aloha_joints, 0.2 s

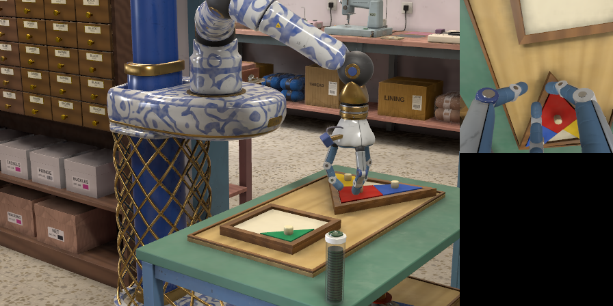R joints -130 -69 -125 84 -63 61 -123, 573 -164 81, 0 -1 -100, -79 61 -1, 32, tips 0 -24 146, 21 13 146, -21 12 146. Torso joints 524. Base. Camera 1363 -1556 578, -61 75 -26, 78 63 -1
[-2.264, -1.202, -2.177, 1.469, -1.093, 1.060, -2.139, 0.23, 0.000, -0.024, 0.146, 0.021, 0.013, 0.146, -0.021, 0.012, 0.146, 0.524, 0.000, 0.000, 0.000]

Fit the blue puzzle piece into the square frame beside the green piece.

[-2.354, -1.181, -2.184, 1.520, -1.093, 1.039, -1.995, 0.23, 0.000, -0.024, 0.146, 0.021, 0.012, 0.146, -0.021, 0.012, 0.146, 0.525, 0.000, 0.000, 0.000]
